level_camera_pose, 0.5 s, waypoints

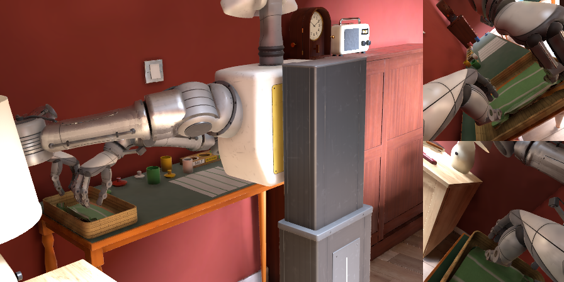R -366 507 1371, -15 98 -14, -73 -20 -65, 26, tips 15 30 134, 25 72 136, 6 72 135, -12 72 131. L -468 506 1483, 0 100 0, -74 0 -67, 26, tips 15 -29 134, 25 -72 135, 7 -72 135, -12 -72 131. Base. Camera 596, -1 24 97, 100 4 0
R409627593485598486427480435026t500500500i500500500m500500500r500500500 L383627621500600500426500433026t500500500i500500500m500500500r500500500 B500500500

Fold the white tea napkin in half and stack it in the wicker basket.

R419617601499600499425499433034t499494500i500505500m500505500r500505500 L390618628500600500425500433034t500505500i500495500m500495500r500495500
